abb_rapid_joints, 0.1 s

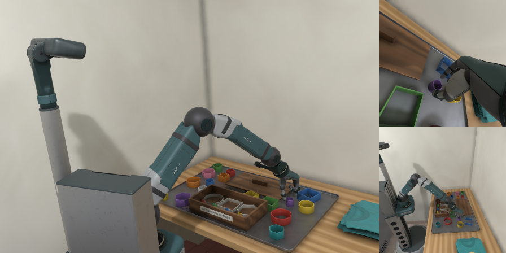R joints 37 36 93 13 0, 580 -373 49, 0 0 -100, 80 -60 0, 23, tips 15 21 125, 15 73 125, 7 44 74. Torso joints 542. Camera -779 -575 780, 87 40 -29, 39 -92 -8
MoveAbsJ [37.0,36.3,93.5,13.4,0.2], vmax, fine, tool0;
g_MoveTo 22.7;
Set_thumb [14.7,21.0,124.6];
Set_index [15.2,73.4,125.2];
Set_middle [6.6,44.0,74.3];
Set_torso [541.7];

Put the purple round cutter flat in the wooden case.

MoveAbsJ [37.0,37.4,93.8,12.0,0.2], vmax, fine, tool0;
g_MoveTo 23.7;
Set_thumb [14.9,20.0,124.5];
Set_index [15.1,74.2,125.2];
Set_middle [6.5,44.0,74.4];
